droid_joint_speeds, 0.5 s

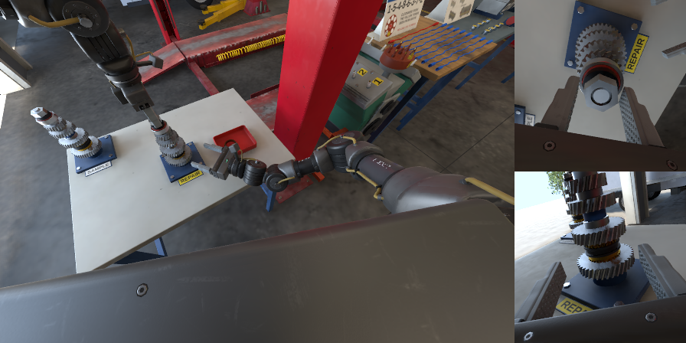R joints 56 15 -112 93 41 -12 -126, 512 126 100, 50 87 2, 87 -50 0, 79. L joints 118 24 -121 91 -71 25 -91, 571 229 240, 0 0 -100, -91 -41 0, 44. Torso joints 733. Base. Camera 117 -11 612, 49 -9 -87, -17 -98 0

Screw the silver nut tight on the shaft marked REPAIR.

[0.00, 0.00, 0.00, 0.00, 0.00, 0.00, 0.00, 0.29, -0.01, 0.01, 0.01, 0.00, -0.01, -0.01, 2.02, 0.60, 0.000, 0.000, 0.000, 0.000]
